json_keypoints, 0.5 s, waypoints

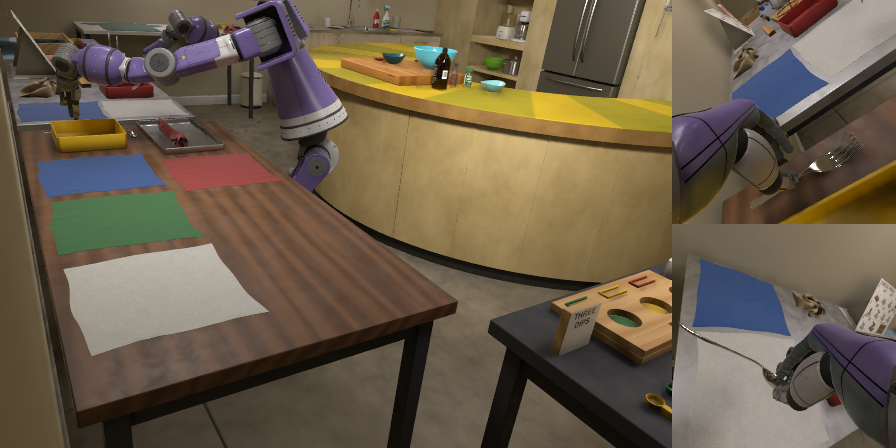R 528 -203 1025, 0 0 -100, 99 -10 0, 0, tips 15 39 124, 23 54 125, 7 54 125, -10 43 56. L 675 161 936, 0 0 -100, -54 84 0, 23, tips 15 -28 125, 24 -65 125, 6 -65 125, -10 -40 66. Base. Camera -203 1908 1409, -1 -91 -41, -100 -3 8
{"right": {"points": [527.8, -202.5, 1144.5, 517.6, -201.6, 1024.6, 537.5, -203.7, 1024.5], "thumb": [15.3, 39.2, 123.7], "index": [23.3, 54.4, 124.9], "middle": [6.5, 53.5, 124.6], "ring": [-10.0, 43.0, 55.7]}, "left": {"points": [674.2, 161.7, 1055.8, 663.2, 179.4, 935.7, 686.0, 143.4, 935.9], "thumb": [14.8, -27.8, 124.5], "index": [23.5, -65.4, 125.1], "middle": [6.3, -65.4, 125.4], "ring": [-9.9, -40.4, 65.7]}, "base": [0.0, 0.0, 0.000]}

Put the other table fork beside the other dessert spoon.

{"right": {"points": [527.5, -201.9, 1134.6, 517.3, -201.1, 1014.6, 537.2, -203.2, 1014.6], "thumb": [15.7, 45.2, 121.7], "index": [22.5, 50.5, 123.5], "middle": [6.2, 50.1, 123.0], "ring": [-10.0, 43.0, 55.6]}, "left": {"points": [674.2, 161.6, 1046.1, 662.9, 179.4, 926.0, 685.8, 143.4, 926.1], "thumb": [14.8, -27.9, 124.5], "index": [23.5, -65.6, 125.2], "middle": [6.5, -64.7, 124.8], "ring": [-9.9, -40.4, 65.8]}}
